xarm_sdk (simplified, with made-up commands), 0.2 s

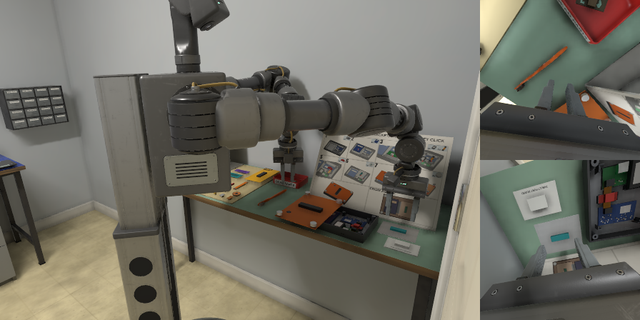R 649 -74 861, 0 1 -100, -71 70 0, 56. L 385 230 882, 0 0 -100, 98 -20 0, 24. Base. Camera 83 -805 1299, 11 95 -30, 99 -13 -4
right.set_servo_cartesian([649.0, -73.6, 860.9, 179.7, 0.2, -134.7])
right.set_gripper_position(431)
left.set_servo_cartesian([384.8, 230.4, 882.3, 179.9, -0.1, 78.3])
left.set_gripper_position(184)
base.move(0.0, 0.0, 0.0)

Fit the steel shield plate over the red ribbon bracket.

right.set_servo_cartesian([649.0, -73.5, 840.2, 179.7, 0.1, -134.6])
left.set_servo_cartesian([384.9, 230.5, 881.9, 179.9, 0.0, 78.3])
